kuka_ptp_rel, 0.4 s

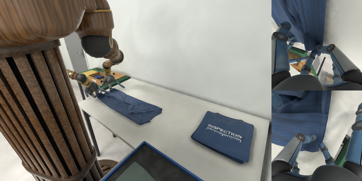R joints -12 70 -100 36 88 -73 22, 731 144 20, -9 -6 -99, 87 48 -11, 15, tips 0 -16 179, 146 0 158, 0 19 179, -144 0 160. L joints 57 75 -132 123 17 -65 109, 579 217 47, 52 -2 -86, -83 -24 -50, 0, tips 0 10 178, 116 0 177, -1 -9 180, -115 0 177. Torso joints 445. Base. Camera -422 -579 694, 83 31 -47, 31 -95 -8

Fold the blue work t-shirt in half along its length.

R: PTP_REL {A1 0.35, A2 0.66, A3 -2.44, A4 0.81, A5 2.54, A6 0.49, A7 0.26}
R: GRIP(0.6)
R: SET_thumb({thumb_x 0.0, thumb_y 5.9, thumb_z 0.1})
R: SET_middle({middle_x 0.0, middle_y -5.3, middle_z 0.4})
L: PTP_REL {A1 0.01, A2 -0.03, A3 -0.03, A4 -0.06, A5 -0.02, A6 0.06, A7 -0.01}
L: GRIP(0.0)
